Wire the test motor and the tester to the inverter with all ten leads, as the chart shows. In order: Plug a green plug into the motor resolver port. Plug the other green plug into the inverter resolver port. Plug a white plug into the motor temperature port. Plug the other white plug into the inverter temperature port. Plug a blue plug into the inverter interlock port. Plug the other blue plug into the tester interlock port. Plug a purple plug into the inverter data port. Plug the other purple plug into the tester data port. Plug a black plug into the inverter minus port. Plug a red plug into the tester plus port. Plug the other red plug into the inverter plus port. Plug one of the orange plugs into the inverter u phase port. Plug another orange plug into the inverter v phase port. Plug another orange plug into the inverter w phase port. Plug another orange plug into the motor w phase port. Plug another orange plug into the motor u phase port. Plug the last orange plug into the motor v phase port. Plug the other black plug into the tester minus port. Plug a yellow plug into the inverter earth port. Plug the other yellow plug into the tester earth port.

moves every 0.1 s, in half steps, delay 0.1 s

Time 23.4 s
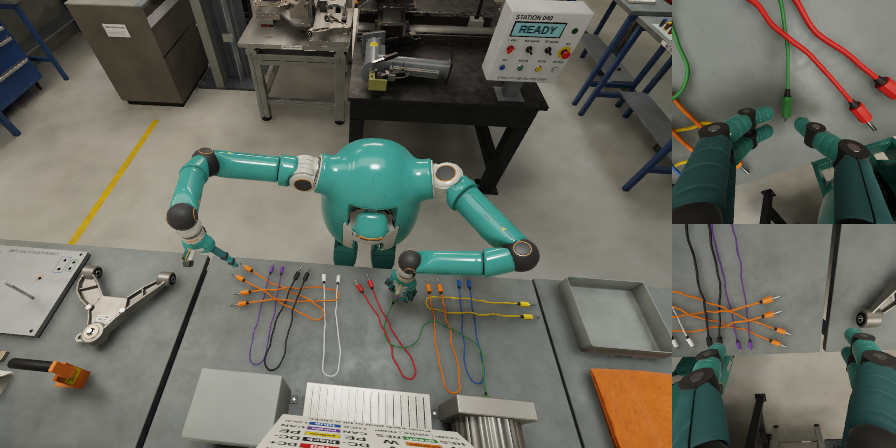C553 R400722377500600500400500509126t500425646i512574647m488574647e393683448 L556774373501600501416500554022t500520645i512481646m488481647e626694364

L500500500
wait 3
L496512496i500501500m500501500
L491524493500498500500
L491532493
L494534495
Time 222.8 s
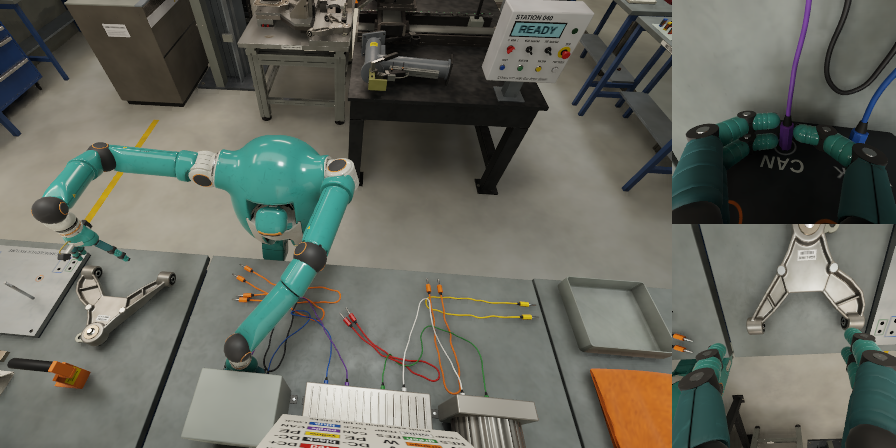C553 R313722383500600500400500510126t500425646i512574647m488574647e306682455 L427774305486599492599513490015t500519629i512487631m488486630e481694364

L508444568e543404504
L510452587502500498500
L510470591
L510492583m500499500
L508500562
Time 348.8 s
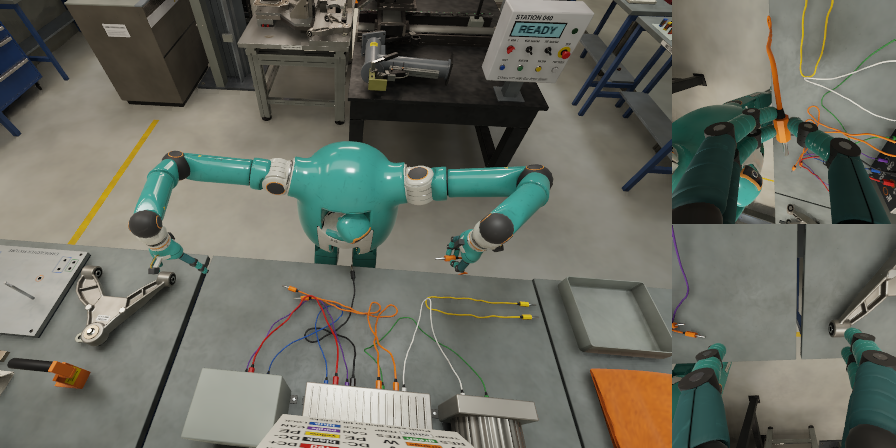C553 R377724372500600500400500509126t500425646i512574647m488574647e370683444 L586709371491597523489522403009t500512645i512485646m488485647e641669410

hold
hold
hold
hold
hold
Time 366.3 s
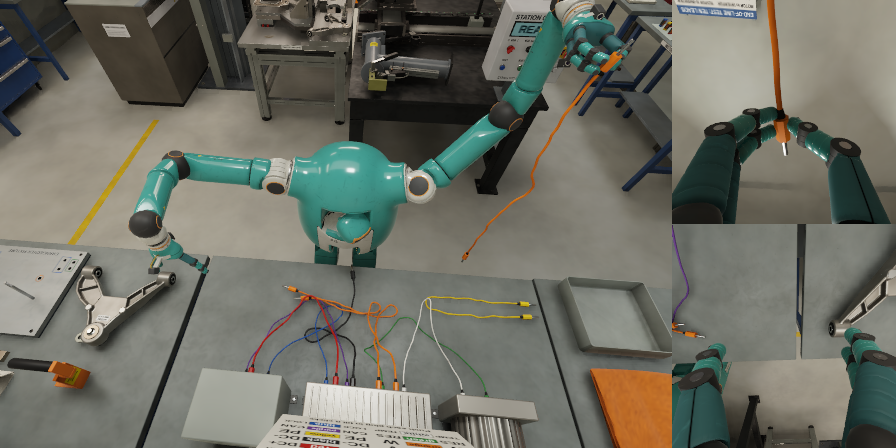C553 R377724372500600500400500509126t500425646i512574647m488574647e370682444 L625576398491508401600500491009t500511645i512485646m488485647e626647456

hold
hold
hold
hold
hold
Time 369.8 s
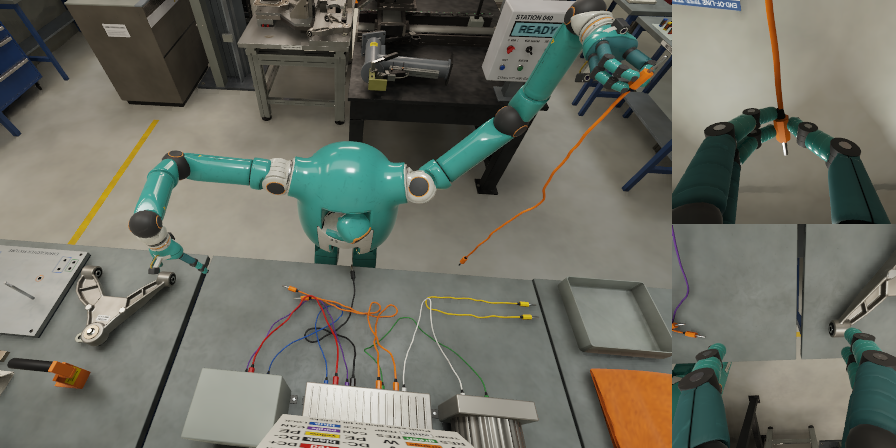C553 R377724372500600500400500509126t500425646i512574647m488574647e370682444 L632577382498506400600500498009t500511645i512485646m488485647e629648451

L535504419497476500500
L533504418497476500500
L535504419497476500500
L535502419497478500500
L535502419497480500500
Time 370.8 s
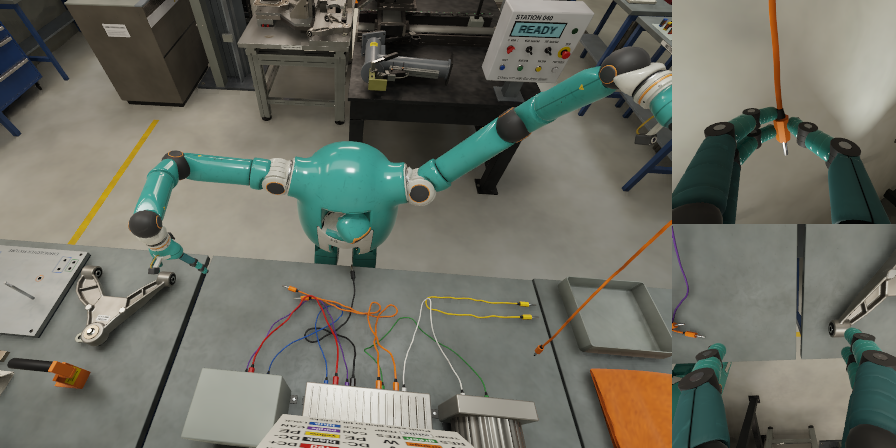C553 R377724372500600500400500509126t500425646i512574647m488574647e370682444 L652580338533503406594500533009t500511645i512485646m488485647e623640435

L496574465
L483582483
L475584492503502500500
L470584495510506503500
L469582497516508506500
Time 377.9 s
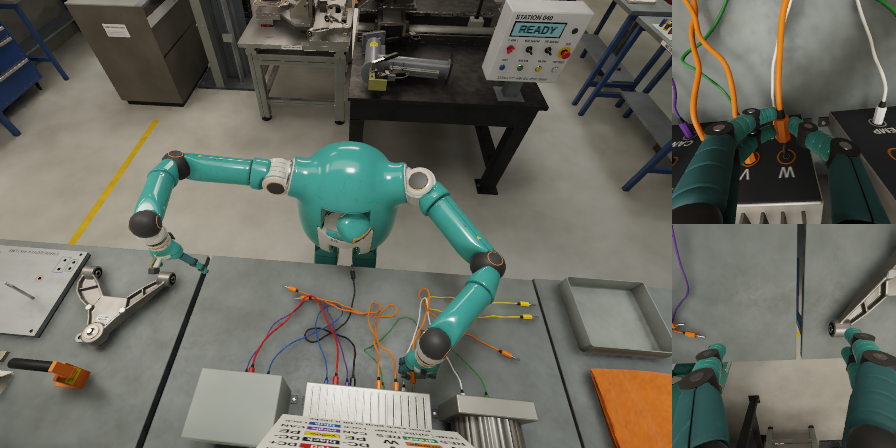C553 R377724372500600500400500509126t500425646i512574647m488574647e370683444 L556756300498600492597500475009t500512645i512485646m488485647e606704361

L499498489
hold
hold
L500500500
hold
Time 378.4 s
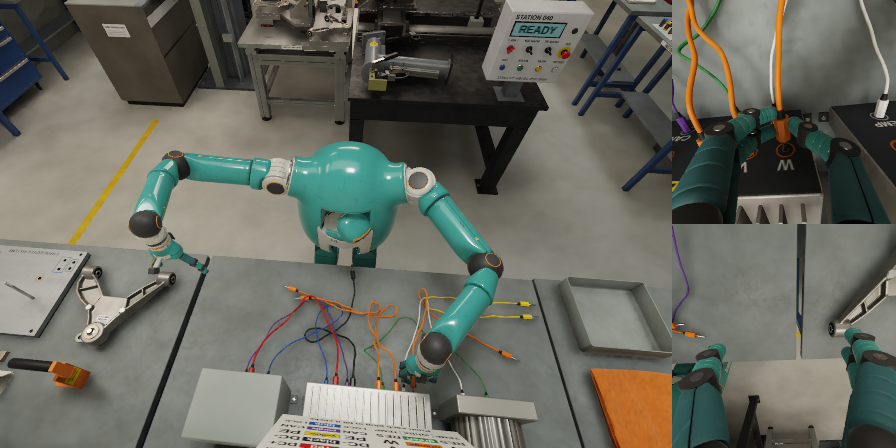C553 R377724372500600500400500509126t500425646i512574647m488574647e370683444 L556756298498600492597500475009t500512645i512485646m488485647e604704360

Lt500482491i500514495m500517493
L498500493t500479489i500516493m500520491
L499500486t500478489
L500500479i500517493
L498498472t500476487i500519492m500522490
L496498468t500473484i500521490m500525488
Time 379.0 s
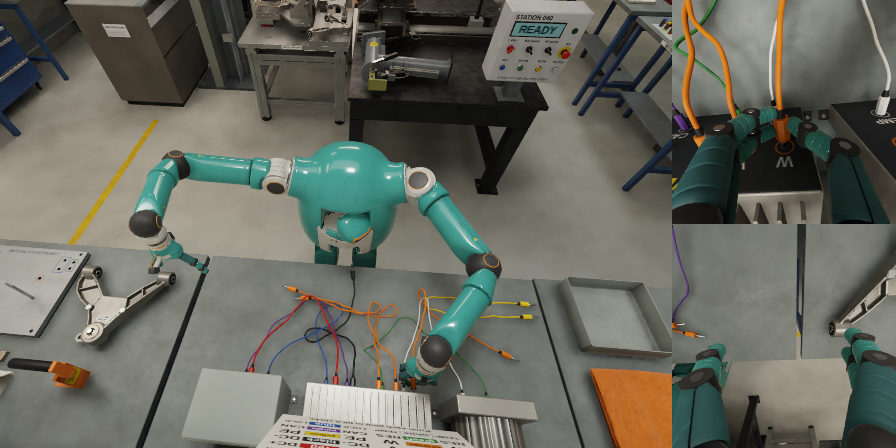C553 R377724372500600500400500509126t500425646i512574647m488574647e370683444 L556756296498600492597500475009t500511645i512485646m488485647e602704359

L496498465t500471482i500524489m500527487
L497498473
L499498483
hold
hold
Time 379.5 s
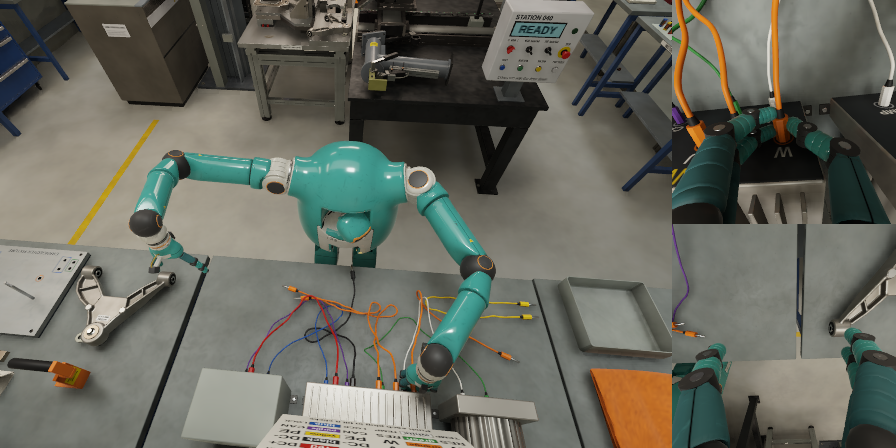C553 R377723373500600500400500509126t500425646i512574647m488574647e370683444 L556757292498600493597500474008t500511644i512485646m488485647e598703358

L499498492497500500500
L501498498500500500500t500480488i500517492m500520491
L501500498t500497497i500505498m500506497
L502496501t500509501i500496500m500496499
L502486510t500511501i500494500m500494499
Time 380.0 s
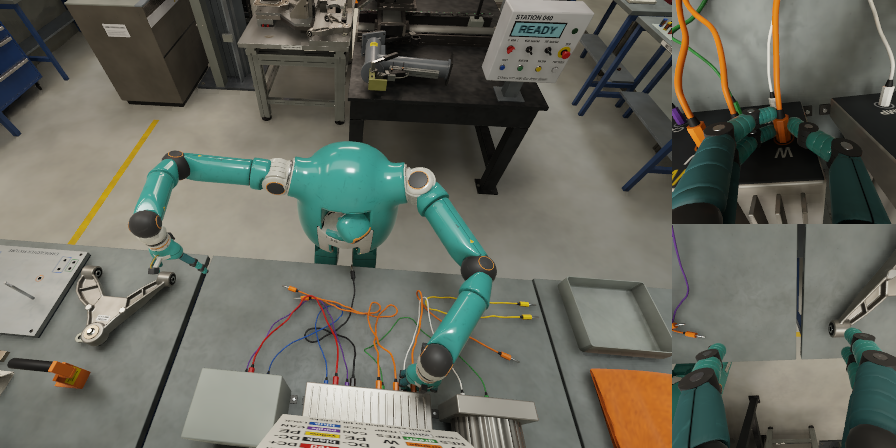C553 R377724372500600500400500509126t500425646i512574647m488574647e370683444 L555757293498600494597500474011t500513644i512485646m488485647e599703358

L507474522t500510502i500494501m500494500
L529464540t500505500i500497500
L556462551500498500500t500501500i500499500m500499500
L592478547502486501500t500499500
L619500539502470501500
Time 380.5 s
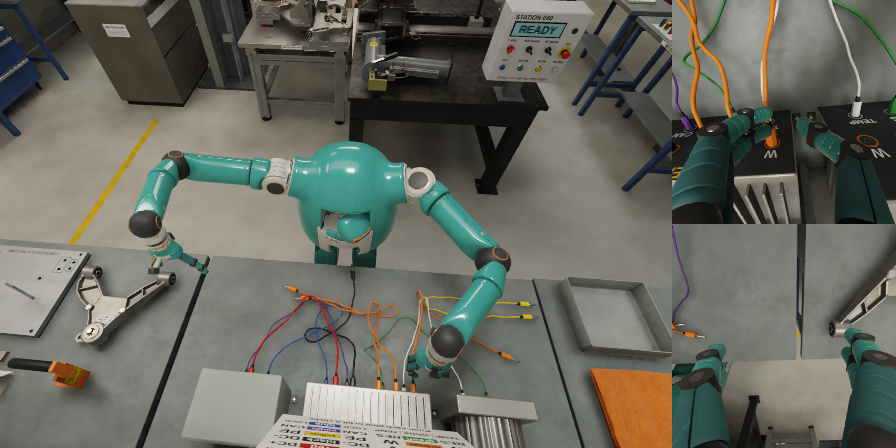C553 R377724372500600500400500509126t500425646i512574647m488574647e370683444 L564749302498600492597500476026t500522645i512479646m488479646e609700363

L631516528500450500500
L632522521500434500500
L631524520500426500500
L632524521498426499500
L631526520498426499500
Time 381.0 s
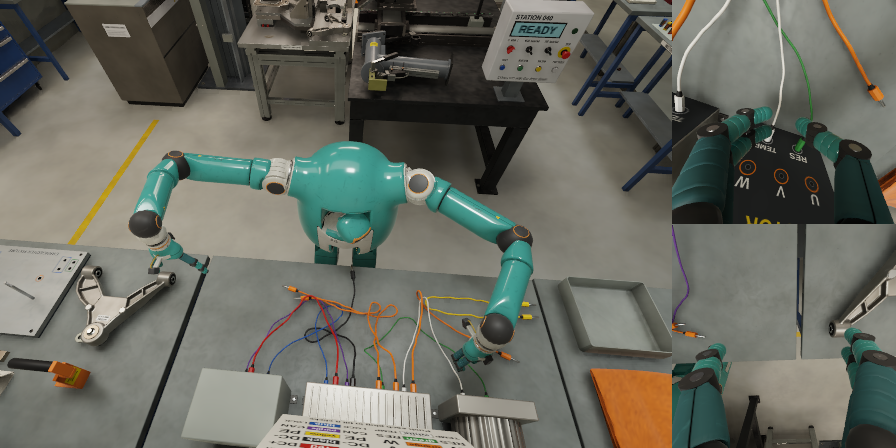C553 R377724372500600500400500509126t500425646i512574647m488574647e370683444 L600753309502600492595501531025t500522646i512479646m488479646e629698379

L631530520498426499500
L628538523500426497500
L620548526500430497500
L601558529498446499500
L582560528500466500500
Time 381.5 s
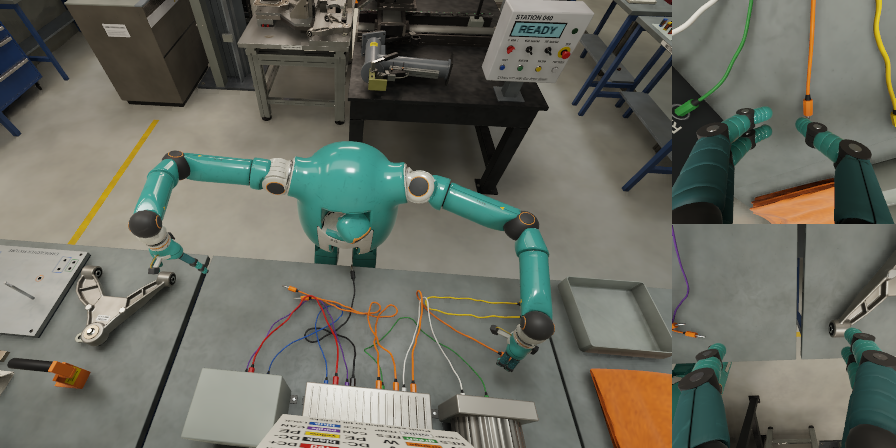C553 R377724372500600500400500509126t500425646i512574647m488574647e370683444 L634764316508599494555500583025t500522646i512479646m488479646e638697392

L553548522500484500500
L528534513
L513516506
L505506504
hold
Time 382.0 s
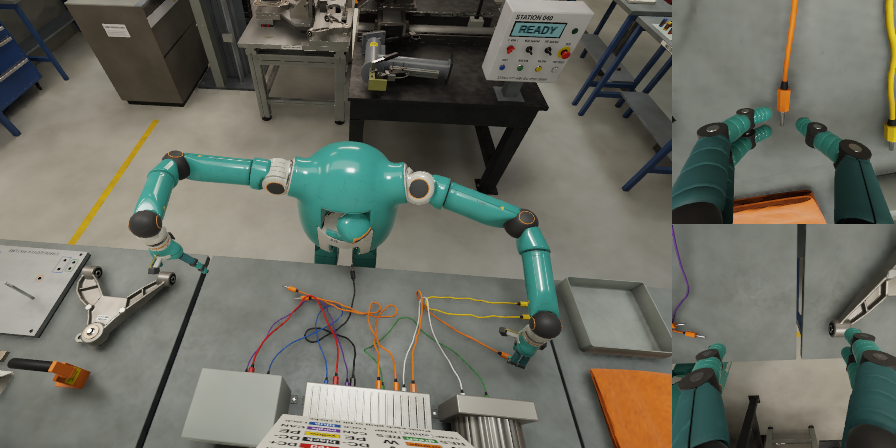C553 R377724372500600500400500509126t500425646i512574647m488574647e370683444 L645773320509599495546500589025t500522646i512479646m488479646e640700396

hold
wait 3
L489510504
L481520507501500498500
L479530509
L484536507500502500500
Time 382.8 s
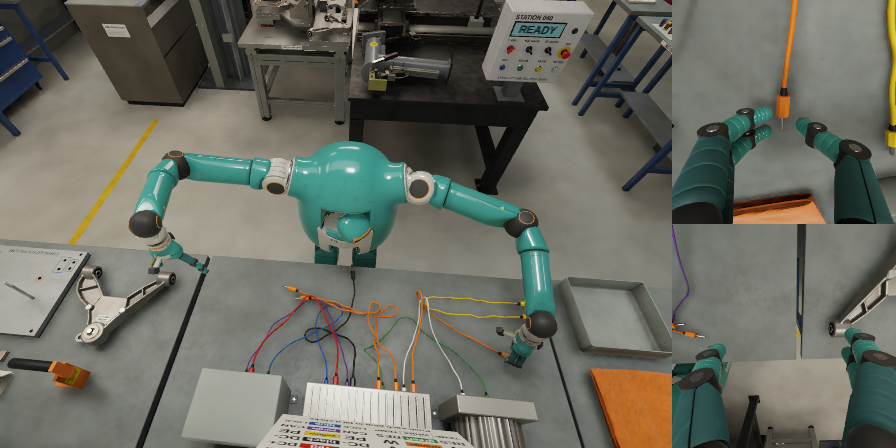C553 R377724372500600500400500509126t500425646i512574647m488574647e370683444 L642775321509599495546500589025t500522646i512479646m488479646e640700396

L490532505
L496522502
L500512500
L500506500
hold
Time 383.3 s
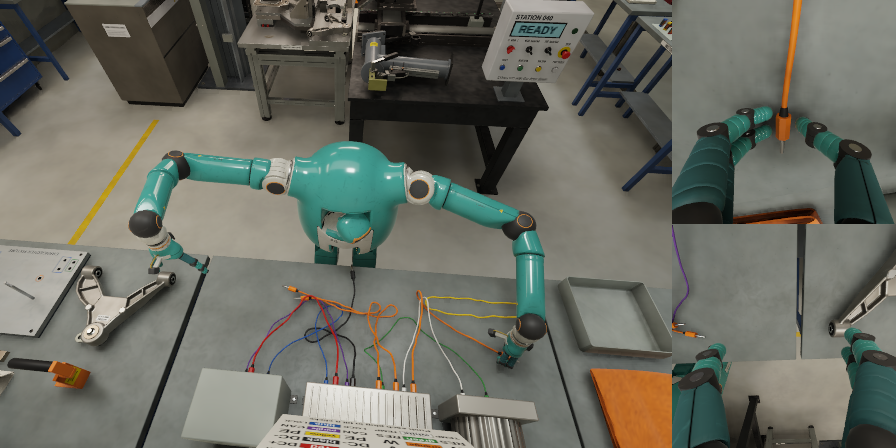C553 R377724372500600500400500509126t500425646i512574647m488574647e370683444 L640782322509599495547500588025t500522646i512479646m488479646e640703396

hold
L500502500t500496500i500504500m500503500
Lt500495500i500505500m500504500
L500504500t500495500m500504500
Lt500495500i500505500m500504500
Lt500495500i500504500m500504500
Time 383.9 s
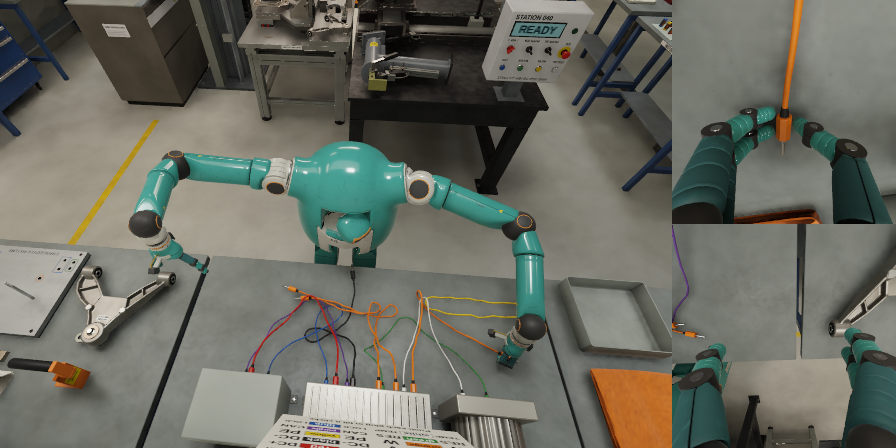C553 R377724372500600500400500509126t500425646i512574647m488574647e370683444 L640783322509599495547500588017t500517646i512483646m488482646e640704396

L502502501t500499500i500504500m500504500
L502500501t500495498i500503499m500503499
L502498501t500487494i500509497m500509497
L502494501t500478489i500515494m500515494
L500488500t500477488i500517492m500517492
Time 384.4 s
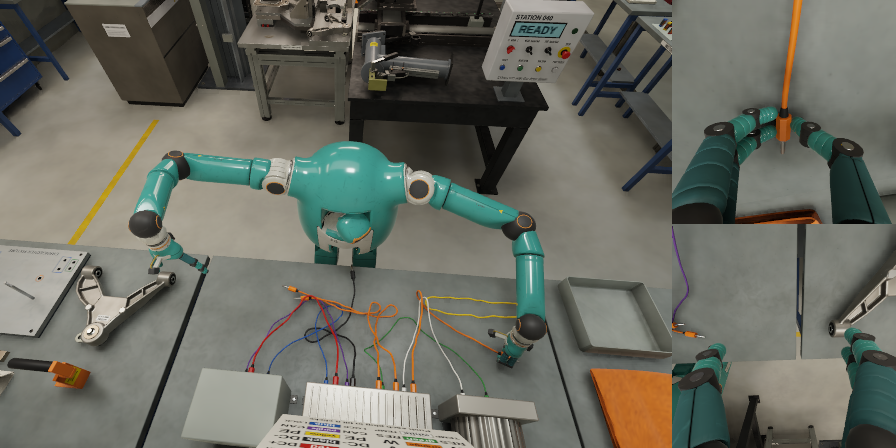C553 R377724372500600500400500509126t500425646i512574647m488574647e370683444 L640783322509599495547500588012t500514645i512485646m488485646e640703396

L498476499t500480490i500516493m500516493
L500460497t500485494i500513495m500512495
L500432497500508500500
L495406496500522500500
L474388496500548500500
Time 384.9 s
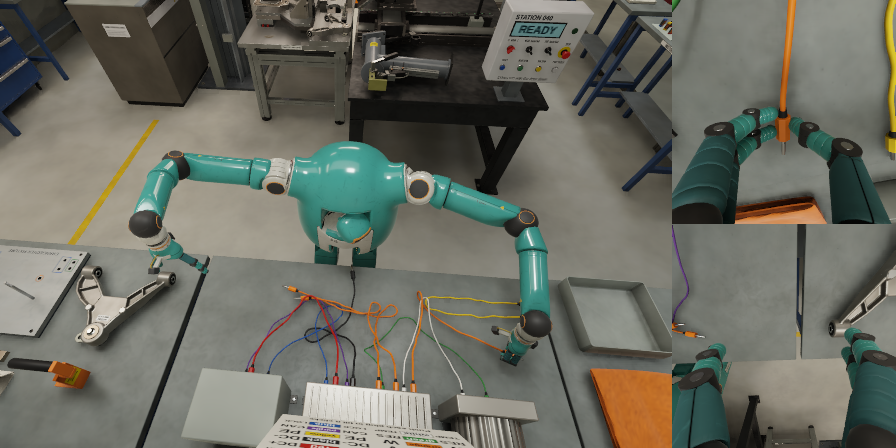C553 R377724372500600500400500509126t500425646i512574647m488574647e370683444 L640773321509599495549500587011t500513645i512485646m488485646e641699397

L449386498500570500500
L414410505500580500500t500483492i500514495m500513495e499462504
L384444509500582500500t500481491i500515494m500514494e494476492
L367478510500582500500t500483492m500513495
L365496503500580500500t500481491m500514494
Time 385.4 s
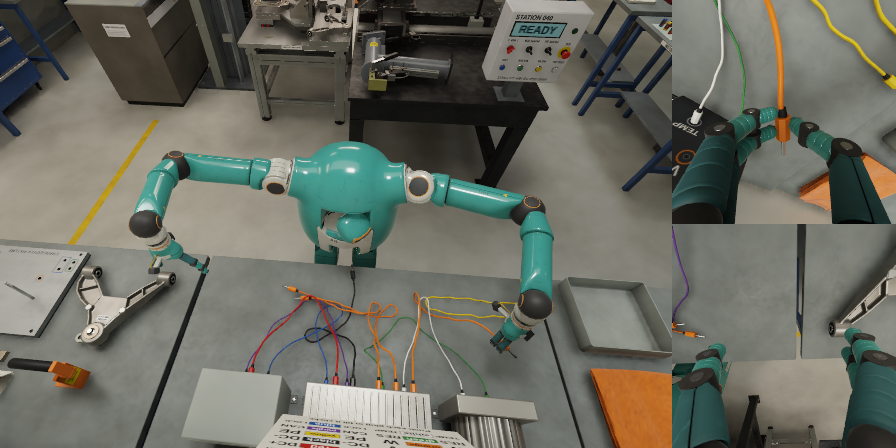C553 R377724372500600500400500509126t500425646i512574647m488574647e370683444 L622748322505599490591500542010t500513645i512485646m488486646e641689399

L375516477502574501500t500483492m500513495
L395522444502564501500t500485493i500513495m500512496
L434528417502538501500
L470526406
L491516424t500484493m500513495
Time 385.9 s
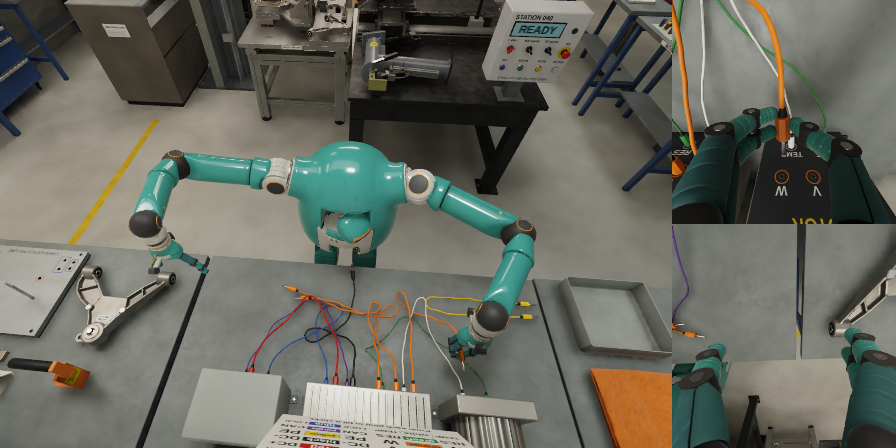C553 R377724372500600500400500509126t500425646i512574647m488574647e370682444 L592752312499599490599500483010t500513645i512485646m488485646e631698382

L499506452497500500500t500482491i500516494m500515494
L501500477t500483492i500515494m500513494
L501500490t500485493i500513495m500512495
hold
hold
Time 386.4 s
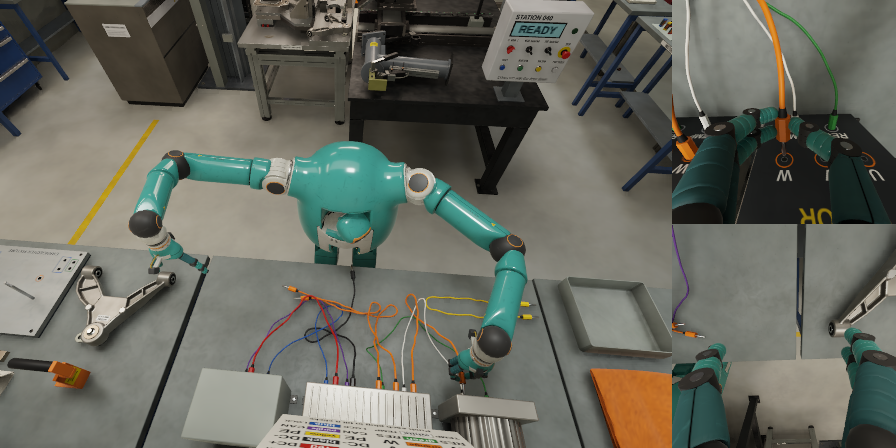C553 R377724372500600500400500509126t500425646i512574647m488574647e370682444 L591754300498599489598500482010t500513645i512485646m488486646e623701373

hold
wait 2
L500500494506500500500
L498500490510500498500
L496500489
L499500489
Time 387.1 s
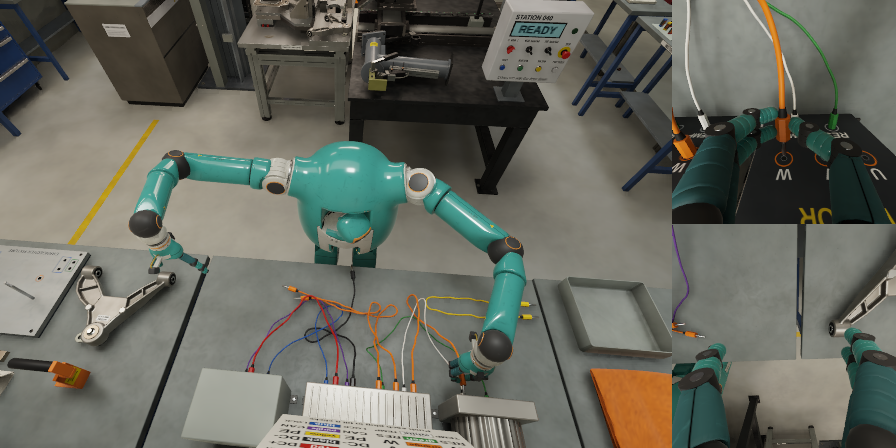C553 R377724372500600500400500509126t500425646i512574647m488574647e370682444 L591754299499600493598500482010t500513645i512485646m488486646e621701371

L500498484
L499498483
L498500487
hold
hold
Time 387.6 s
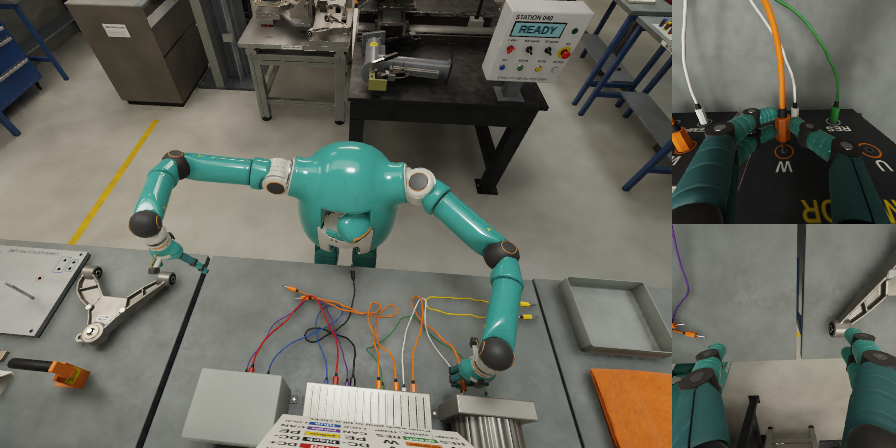C553 R377724372500600500400500509126t500425646i512574647m488574647e370682444 L591754295499600494598500482010t500513645i512485646m488486646e617701368

hold
L500500494t500480490i500517492m500515493
L499500486t500479489i500518492m500516493
L498500477
L498500472t500476487i500520491m500519492
L496500470t500474485i500523489m500521490
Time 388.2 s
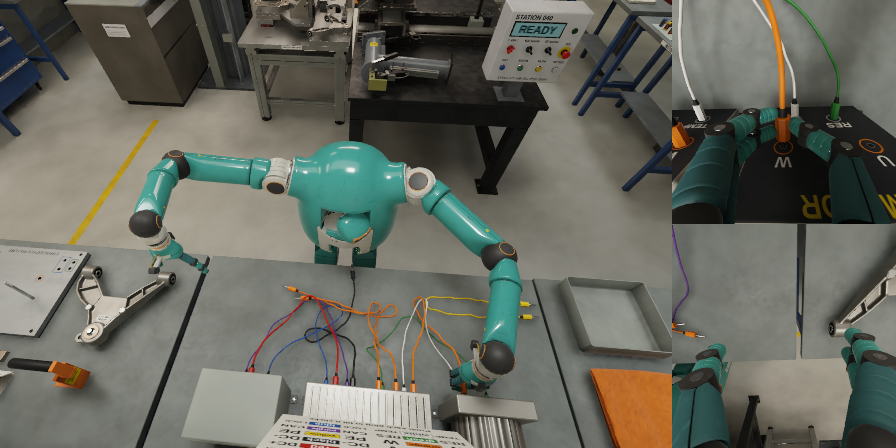C553 R377724372500600500400500509126t500425646i512574647m488574647e370682444 L591754293499600494598500482010t500513645i512486646m488486646e615701366

L496498465t500471483i500525488m500524489
hold
hold
Lt500471482i500524488m500523489
hold
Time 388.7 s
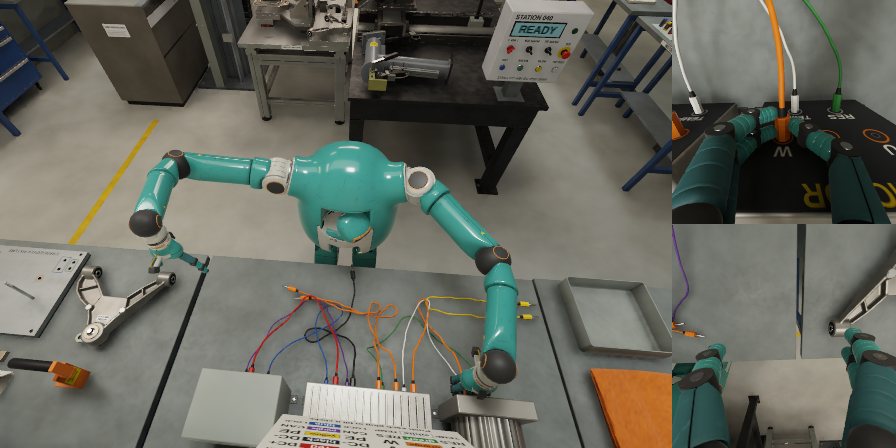C553 R377724373500600500400500509126t500425646i512574647m488574647e370682444 L590754289499600495598500482009t500512645i512485646m488486646e610701363

hold
L497498485 E492502
E469508
E436516
E403523
E381529
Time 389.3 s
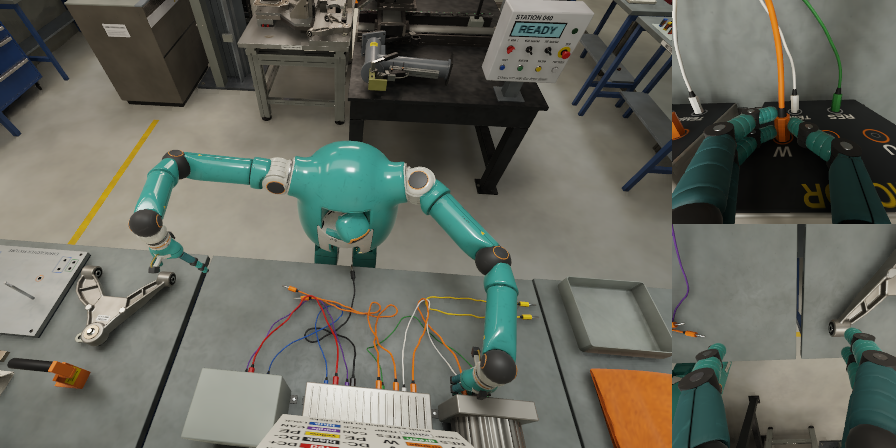C553 R377724373500600500400500509126t500425646i512574647m488574647e370682444 L590754289499600495598500482009t500512644i512485646m488486646e610701363

E375530
E386528
E414521
E449512
hold
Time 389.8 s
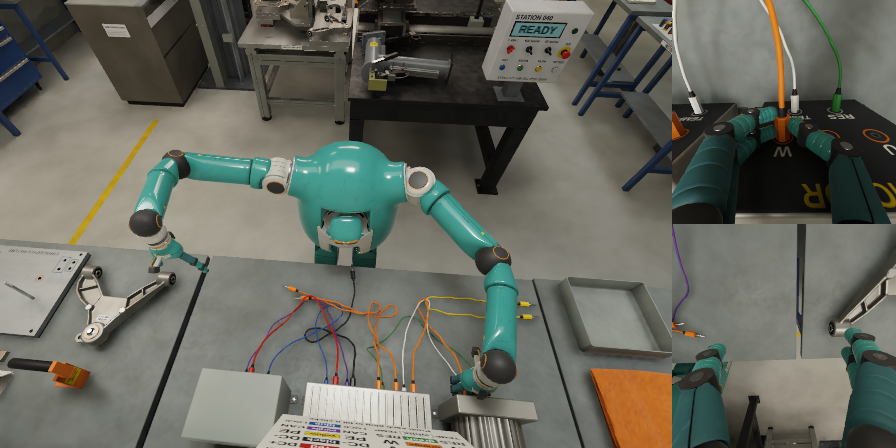C553 R377724373500600500400500509126t500425646i512574647m488574647e370682444 L590754289499600495598500482009t500512644i512485646m488486646e610701363

hold
hold
hold
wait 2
L499500492498500500500t500480490i500516494m500516494
L500500500500500498500t500495498i500504499m500504499
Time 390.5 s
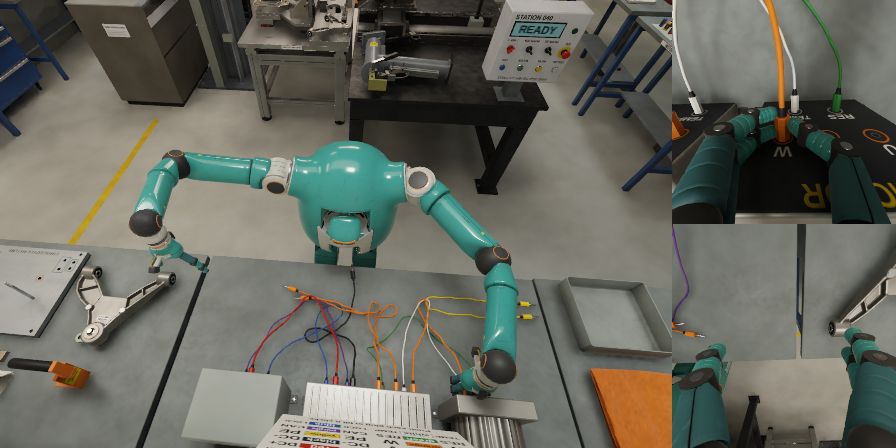C553 R377724373500600500400500509126t500425646i512574647m488574647e370682444 L590754289499600495598500482009t500512644i512485646m488486646e610701363

L500500502t500501500i500499500m500499500
L500498502t500502500i500498500m500498500
L501488512t500503500i500497500m500497500
L498474526t500505500i500496500m500496500
L482462550t500506500i500497500
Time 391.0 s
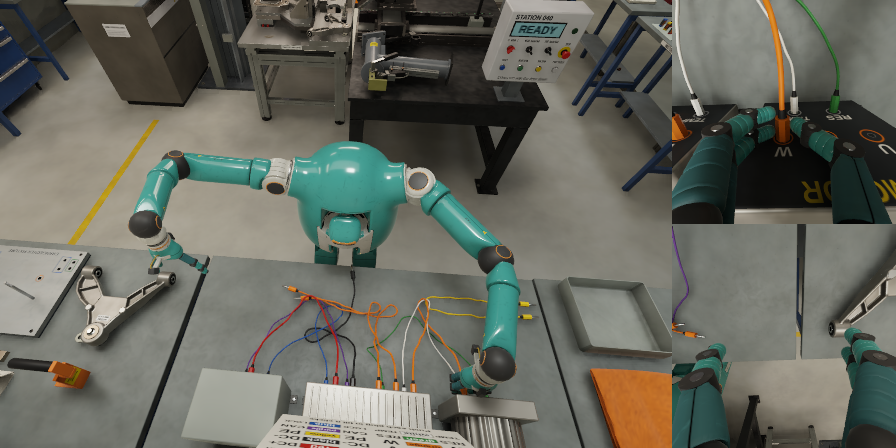C553 R377724372500600500400500509126t500425646i512574647m488574647e370682444 L590752291500600495598499482016t500516645i512482647m488482646e612701364

L460458570m500498500
L427474581502508500500
L399494581502518502500
L384508577500532502500
L380514573500546502500
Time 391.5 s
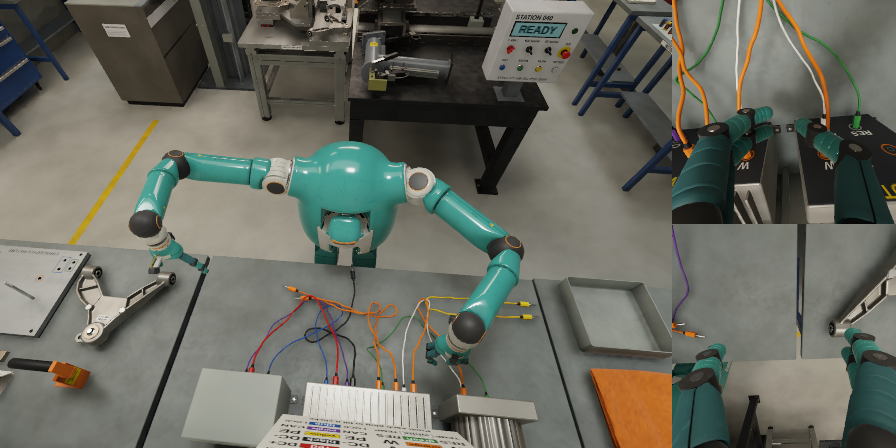C553 R377724372500600500400500509126t500425646i512574647m488574647e370682444 L573746310500600494596499473024t500521645i512480647m488480646e620698370

L380520571500554502500
L382518571500554502500
L382518571500554502500
L382518569500554502500
L382518569500554502500
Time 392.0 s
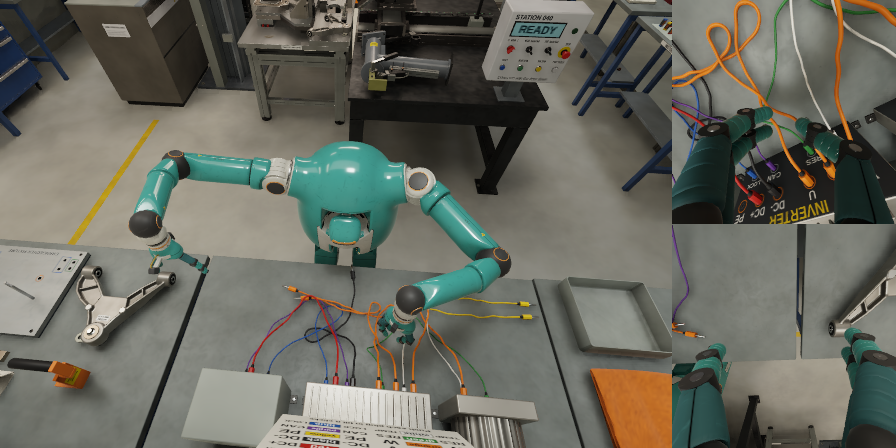C553 R377724372500600500400500509126t500425646i512574647m488574647e370682444 L540751329496600494572499431024t500521645i512480647m488480646e611703364

L382518569500554502500
L382518569500554502500
L382518569498554504500
L384520569500552504500
L384522571500552502500
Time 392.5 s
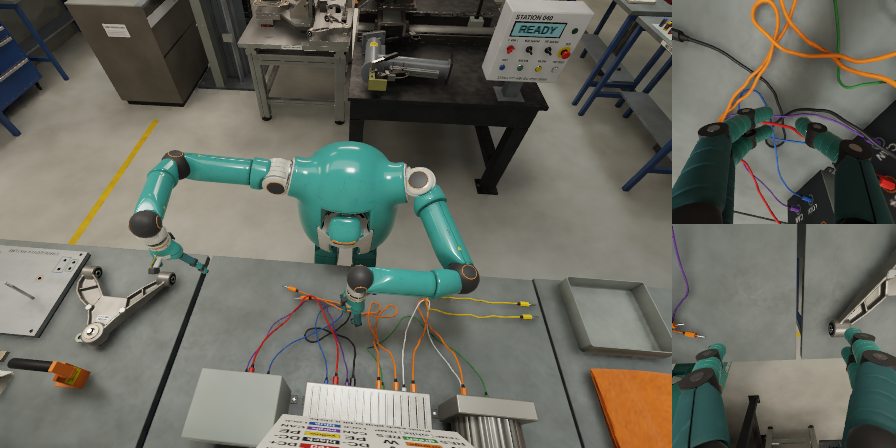C553 R377724372500600500400500509126t500425646i512574647m488574647e370682444 L507756348492600497529499404024t500521645i512480647m488480646e588709355

L386530571500552502500
L392542572500550504500
L412554566500536504500
L433558556500520502500
L455548540500508502500
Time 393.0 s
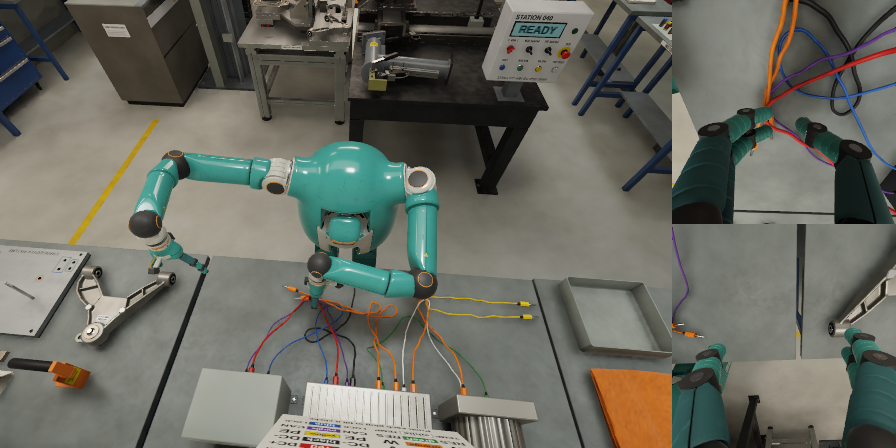C553 R377724372500600500400500509126t500425646i512574647m488574647e370682444 L479767367491600501488500401024t500521645i512480647m488480646e560715354

L476532524
L491518511
L496508504
hold
hold
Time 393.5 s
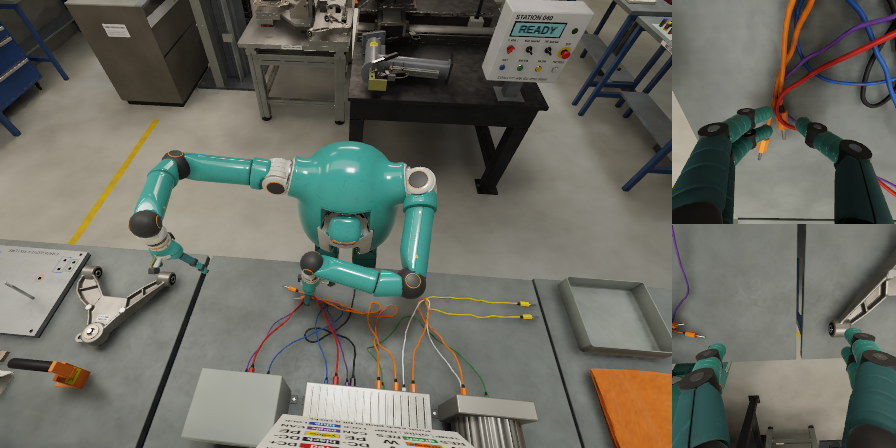C553 R377724372500600500400500509126t500425646i512574647m488574647e370682444 L474774371490599501486500401024t500521645i512480647m488480646e553720356

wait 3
L484502499500496500500
L468506501500490500500
L452510500500484500500
L446512501500482500500
L454518500500486500500
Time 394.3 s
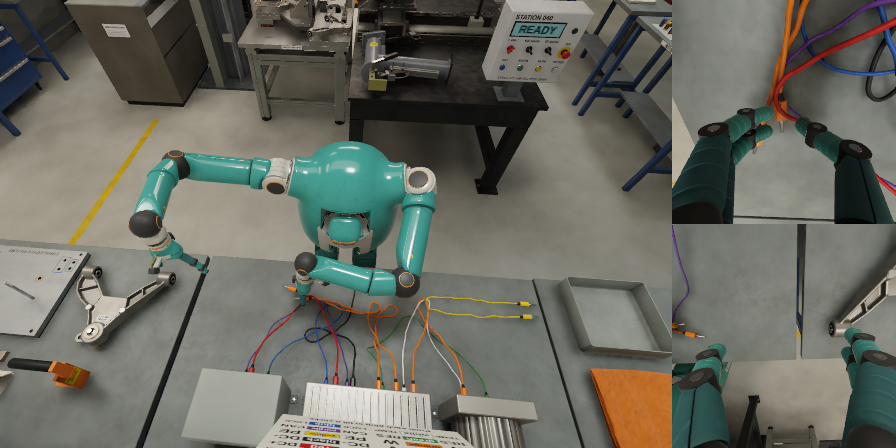C553 R377724372500600500400500509126t500425646i512574647m488574647e370682444 L468775371490599501493500400024t500521645i512480647m488480646e547720358

L470526501
L486528499
L496522500
L506516501
L512514503
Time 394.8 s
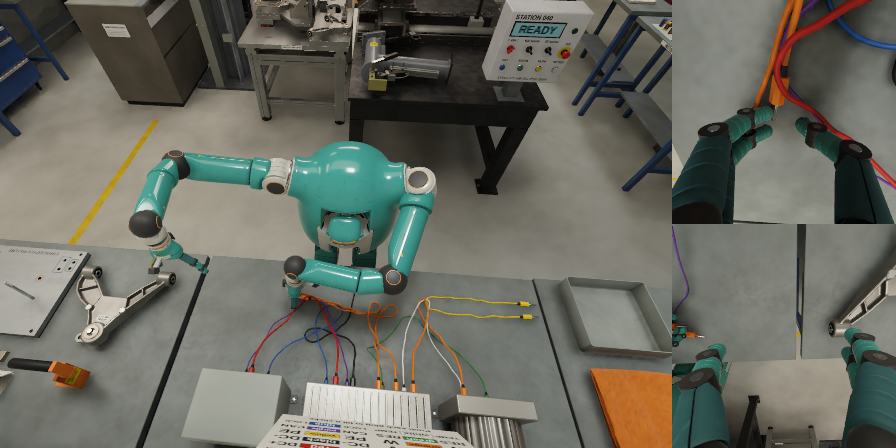C553 R377724372500600500400500509126t500425646i512574647m488574647e370682444 L461781371490599500499500400024t500521645i512480647m488480646e540723361

L518508502
L520502502
L522500500
L522500500
L522500500
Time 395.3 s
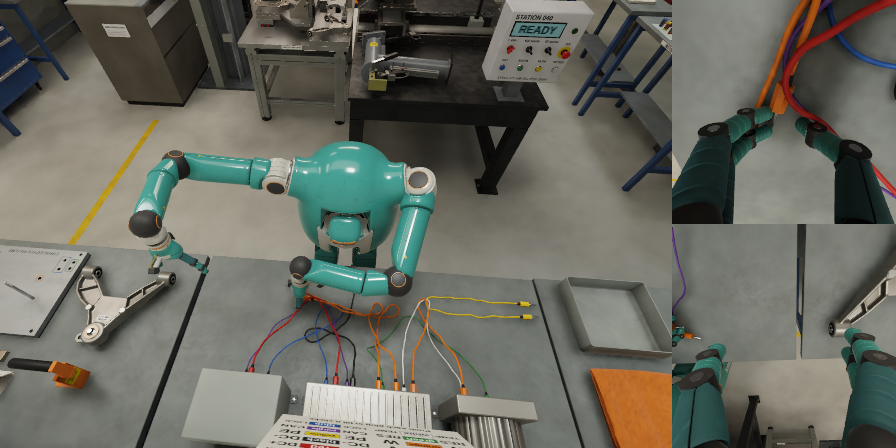C553 R377724372500600500400500509126t500425646i512574647m488574647e370682444 L466782372489599500499500400024t500521645i512480647m488480646e545724360

L522500502
L520502502
L516502501
L510500501
Lt500500501
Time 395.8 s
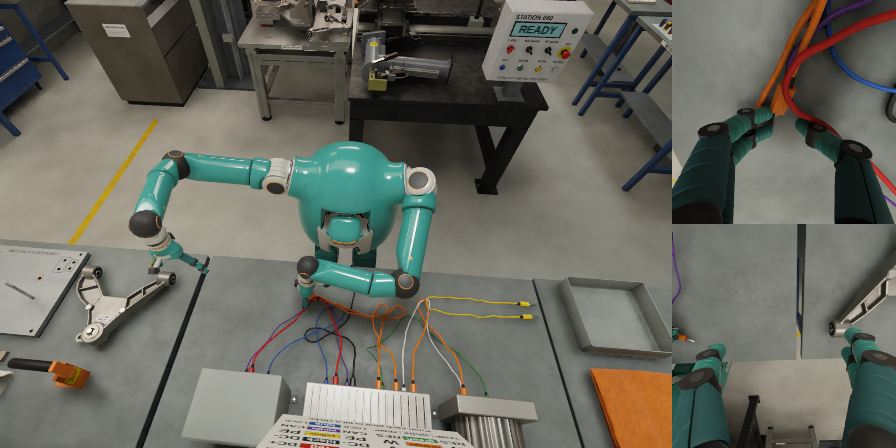C553 R377724372500600500400500509126t500425646i512574647m488574647e370682444 L471783372489599500499500400024t500521645i512480647m488480646e550725358

hold
hold
Li500499500
hold
hold
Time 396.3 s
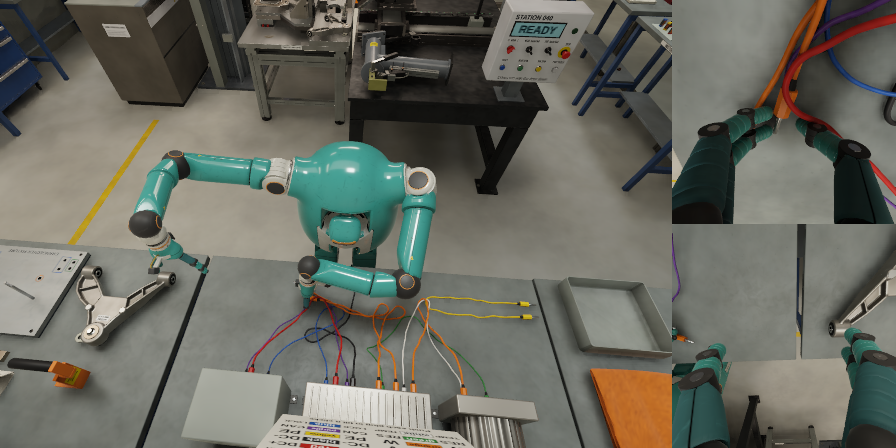C553 R377724372500600500400500509126t500425646i512574647m488574647e370682444 L471783372490599500499500400025t500522646i512480647m488480646e550725358

Lt500500499
Lt500496499i500502500m500502500
L493500507500520500500t500494500i500505500m500505500
L485502513500546500500t500495500
L487502511498540500500t500495500i500505500m500505500
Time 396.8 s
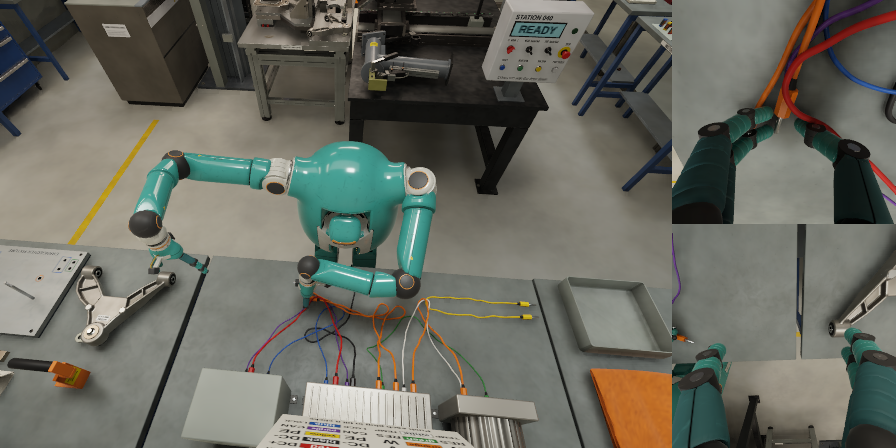C553 R377724372500600500400500509126t500425646i512574647m488574647e370682444 L471783373490599501493500400020t500519645i512481647m488482646e550724358

Lt500495500i500505500m500505500
L500500500500504500500t500495500i500505500m500505500
L500500500t500495500i500505500m500505500
Lt500495500i500505500m500505500
Lt500495500i500505500m500505500
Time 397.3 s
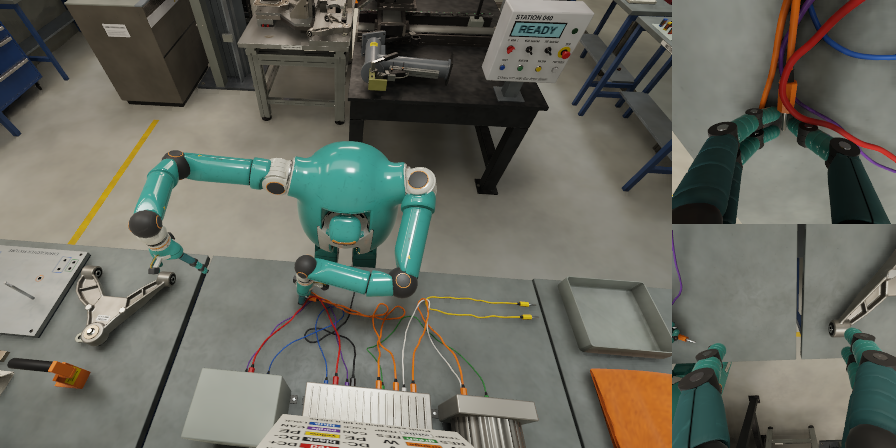C553 R377724372500600500400500509126t500425646i512574647m488574647e370682444 L469783374490599502475500403006t500511646i512488647m488489647e548723358

Lt500500499i500501500m500505500
Lt500496498i500504498m500503499
L486498501500496500500t500491495i500508496m500505497
L468498505500492500500t500491496i500507497
L454498502500488500500t500496499i500503499m500501499
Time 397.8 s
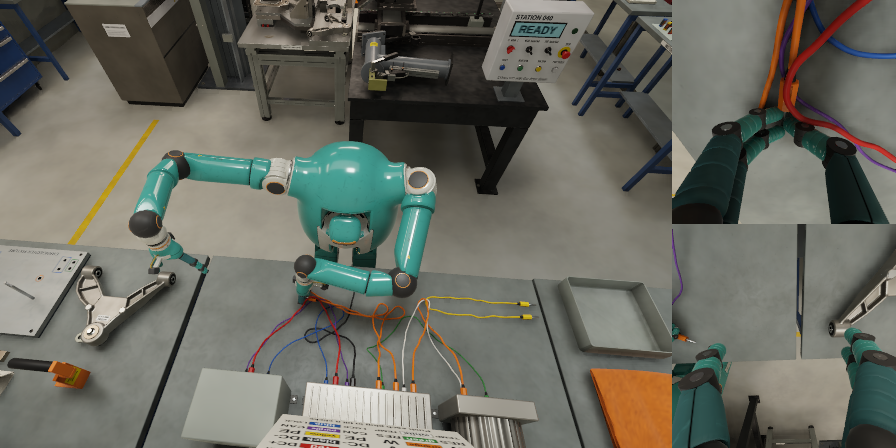C553 R377724372500600500400500509126t500425646i512574647m488574647e370682444 L468783375490599502476500403000t500506644i512493646m488495646e547723359

L445498497500486500500
L443498489500484500500
L444498485500482502500t500497499i500502499m500502499
L450498484500486502500t500496498i500503499m500503499
L461500486498490500500t500496498i500504499m500504499
